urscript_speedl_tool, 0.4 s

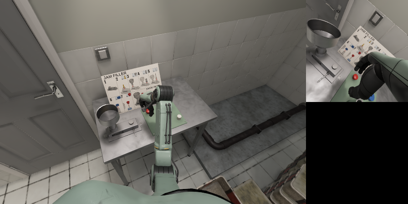R -33 655 527, 1 100 1, -53 0 85, 56, tips 19 19 149, 30 94 150, 8 94 150, -13 48 80. Base. Head 45 48. Camera 853, 0 74 67, 100 0 0

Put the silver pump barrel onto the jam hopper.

speedl(in_tool([-0.159, -0.061, 0.083, -0.01, 0.01, -0.47]), a=5)
rq_move(132)
set_thumb([-0.001, -0.019, 0.001])
set_index([0.000, 0.007, 0.001])
set_middle([0.000, 0.007, 0.001])
set_ring([0.000, 0.000, 0.003])
set_base([0.000, 0.000, 0.000])
set_head([0.00, 0.00])
